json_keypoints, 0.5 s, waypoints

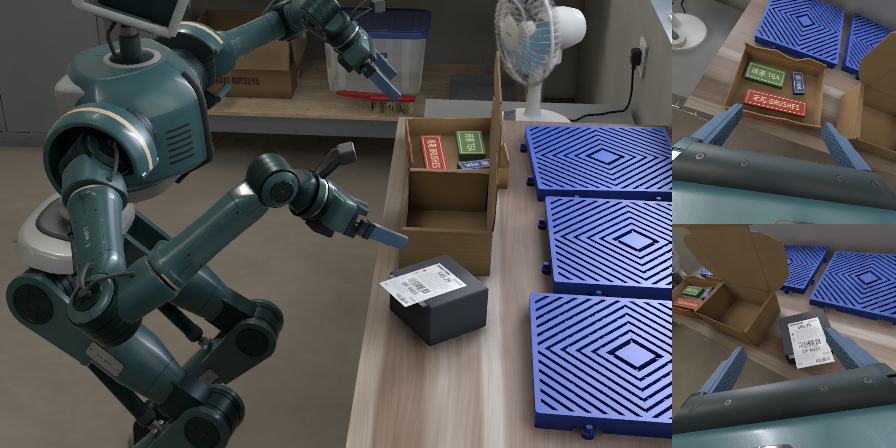R 524 -257 179, 62 54 -57, 66 -75 0, 110. L 445 298 183, 66 14 -74, 23 -97 1, 110. Base. Camera 772 -1579 948, -20 84 -50, 97 22 -2
{"right": {"points": [448.8, -321.6, 246.8, 480.9, -207.8, 178.6, 566.3, -305.8, 179.1]}, "left": {"points": [366.6, 281.0, 271.9, 460.3, 235.2, 183.9, 430.2, 361.6, 182.0]}, "base": [0.0, 0.0, 0.000]}

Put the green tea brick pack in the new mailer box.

{"right": {"points": [448.7, -321.9, 246.7, 480.7, -208.1, 178.5, 566.1, -306.1, 179.0]}, "left": {"points": [366.4, 280.7, 272.0, 460.1, 234.9, 184.0, 430.0, 361.3, 182.2]}, "base": [4.4, 24.1, -0.007]}
